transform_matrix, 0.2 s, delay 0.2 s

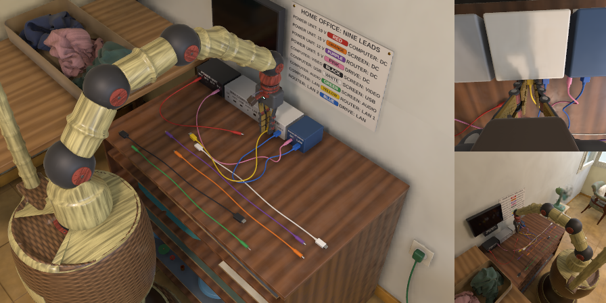R 749 -23 741, -2 -1 -100, -1 -100 1, 14. Base. Camera -301 -990 2063, 46 53 -71, 73 -68 -2
matrix: 1.000 -0.007 -0.019 0.749 -0.007 -1.000 -0.006 -0.023 -0.019 0.006 -1.000 0.741; gripper: 0.014
base: 0.000 0.000 0.000

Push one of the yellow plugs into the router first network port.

matrix: 1.000 -0.007 -0.001 0.751 -0.007 -1.000 -0.005 -0.023 -0.001 0.005 -1.000 0.742; gripper: 0.004
